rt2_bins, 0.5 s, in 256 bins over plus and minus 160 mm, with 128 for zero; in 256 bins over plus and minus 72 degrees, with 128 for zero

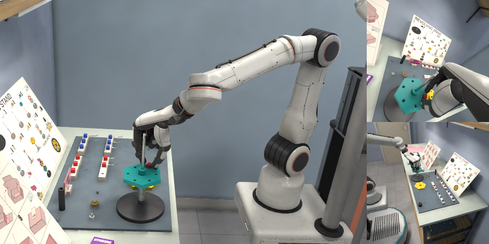R 515 105 153, 3 -2 -100, 82 -57 3, 9, tips 21 44 176, 22 86 178, 9 63 96, -14 59 85, -31 57 77. Base. Camera 543 1111 721, -11 -91 -40, -99 8 9

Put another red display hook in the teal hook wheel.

0 131 121 147 128 128 128 239 128 128 129 128 129 128 128 128 129 128 130 133 128 129 133 128 128 128
